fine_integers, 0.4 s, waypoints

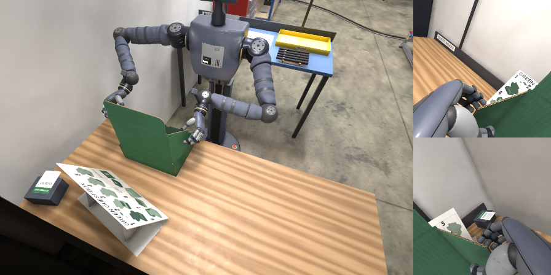R 581 -332 259, 71 52 -47, 59 -81 0, 38, tips 15 20 124, 21 73 125, 4 73 125, -12 74 122, -27 75 109. L 584 38 259, 71 -52 -47, -59 -81 0, 38, tips 15 -20 125, 21 -73 125, 4 -73 125, -12 -74 121, -27 -76 109. Base. Camera 1107 331 962, -61 -21 -76, -36 93 2
58069,-33200,25868,-23279,-7537,-14007,3781,1498,2036,12400,2084,7334,12527,387,7301,12505,-1209,7443,12175,-2741,7518,10896,58427,3846,25896,23265,-7621,13968,3826,1493,-2011,12473,2087,-7332,12527,394,-7342,12530,-1200,-7393,12130,-2708,-7620,10909,0,0,0

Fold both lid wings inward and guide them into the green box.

58123,-33223,25936,-23200,-7686,-13928,2725,1519,2455,12398,2083,6601,12526,387,6609,12504,-1208,6704,12172,-2745,6760,10896,58387,3912,25925,23148,-7756,13933,2472,1499,-2738,12475,2085,-6598,12527,395,-6608,12529,-1299,-6888,12128,-2707,-6892,10910,-1,0,3
